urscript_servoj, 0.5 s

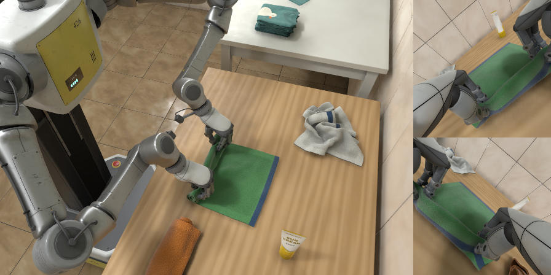R joints 46 48 -83 126 12 -80 91, 527 -113 36, 1 0 -100, 100 9 1, 6, tips 16 34 135, 26 56 136, 1 57 137, -12 52 132. L joints 78 42 -117 124 16 -69 121, 528 69 36, 0 0 -100, -99 12 0, 5, tips 16 -34 134, 26 -54 136, 7 -55 137, -11 -53 132. Torso joints 733. Base. Camera 742 -630 990, -22 59 -78, 95 32 -3
servoj([0.8095, 0.8350, -1.4402, 2.1983, 0.2179, -1.3909, 1.5909]) # right
rq_move(240) # right
set_thumb([0.016, 0.034, 0.135]) # right
set_index([0.026, 0.056, 0.136]) # right
set_middle([0.001, 0.057, 0.137]) # right
set_ring([-0.012, 0.052, 0.132]) # right
servoj([1.3558, 0.7382, -2.0355, 2.1647, 0.2835, -1.2094, 2.1174]) # left
rq_move(243) # left
set_thumb([0.016, -0.034, 0.134]) # left
set_index([0.026, -0.054, 0.136]) # left
set_middle([0.007, -0.055, 0.137]) # left
set_ring([-0.011, -0.053, 0.132]) # left
set_torso([0.733])
set_base([0.000, 0.000, 0.0000])

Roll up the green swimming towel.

servoj([0.8084, 0.8359, -1.4407, 2.1970, 0.2178, -1.3877, 1.5891]) # right
rq_move(69) # right
set_thumb([0.011, 0.003, 0.133]) # right
set_index([0.024, 0.098, 0.134]) # right
set_middle([0.007, 0.096, 0.135]) # right
set_ring([-0.012, 0.092, 0.131]) # right
servoj([1.3534, 0.7372, -2.0354, 2.1603, 0.2838, -1.2072, 2.1163]) # left
rq_move(77) # left
set_thumb([0.011, -0.003, 0.133]) # left
set_index([0.025, -0.096, 0.135]) # left
set_middle([0.006, -0.091, 0.135]) # left
set_ring([-0.011, -0.089, 0.132]) # left
